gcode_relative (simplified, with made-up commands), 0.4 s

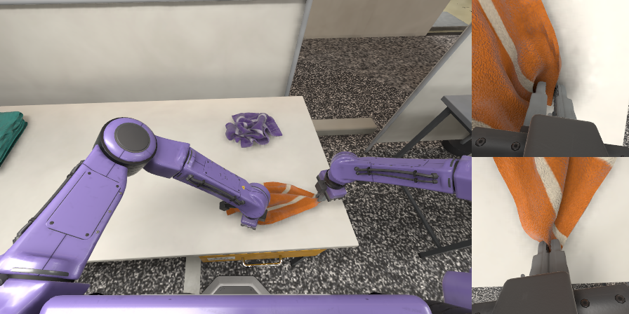R 446 -319 811, 0 0 -100, 98 19 0, 5. L 367 -54 795, 8 -3 -100, -95 29 -9, 14. Base. Head 0 54. Camera 122 0 1522, 58 0 -81, 0 -100 0

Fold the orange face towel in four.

T1 G91 G1 X0.0 Y0.0 Z0.0 A0.0 B0.0 C0.0 S6.3
T2 G91 G1 X3.1 Y-0.4 Z0.2 A-0.2 B0.4 C0.0 S7.0
